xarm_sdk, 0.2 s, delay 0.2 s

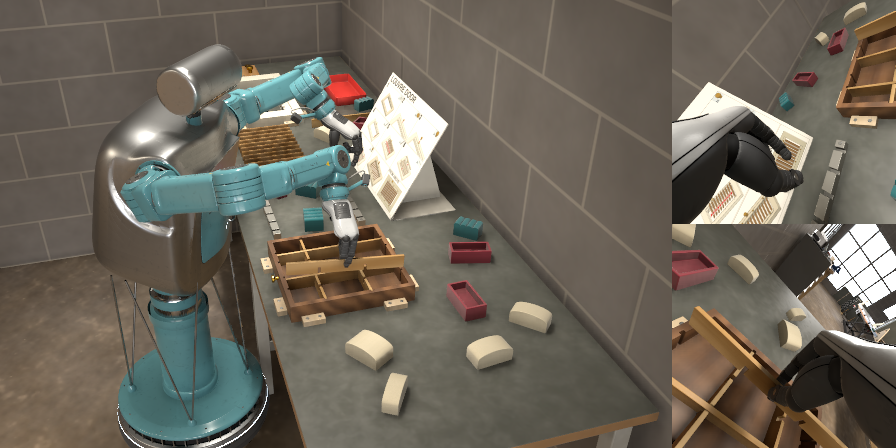R 547 -196 94, -5 -4 -100, 45 -89 1, 0, tips 17 39 124, 16 55 125, 7 45 63. L 469 181 153, 6 0 -100, -99 11 -6, 9, tips 16 -30 125, 15 -64 125, 6 -43 74. Base. Camera 841 -1465 978, -21 83 -52, 97 23 -2
right.set_servo_cartesian([546.9, -196.1, 94.4, 179.3, 3.4, 26.9])
right.set_gripper_position(0)
right.move_thumb(16.6, 39.2, 124.5)
right.move_index(16.2, 55.2, 125.1)
right.move_middle(6.8, 45.2, 62.6)
left.set_servo_cartesian([468.7, 180.9, 152.5, -176.7, 0.6, -96.1])
left.set_gripper_position(76)
left.move_thumb(15.6, -29.9, 124.6)
left.move_index(15.4, -63.5, 125.4)
left.move_middle(6.4, -43.4, 74.2)
base.move(0.0, 0.0, 0.0)

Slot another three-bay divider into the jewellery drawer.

right.set_servo_cartesian([546.9, -196.6, 94.7, 179.3, 3.4, 27.1])
right.move_thumb(18.0, 49.6, 121.2)
right.move_index(18.1, 45.6, 122.1)
right.move_middle(6.8, 45.2, 62.5)
left.set_servo_cartesian([458.3, 284.6, 152.1, -176.6, 0.8, -75.3])
left.set_gripper_position(79)
left.move_thumb(15.7, -30.1, 124.7)
left.move_index(15.5, -63.2, 125.4)
left.move_middle(6.3, -43.5, 73.9)
base.move(0.0, -0.1, 0.0)
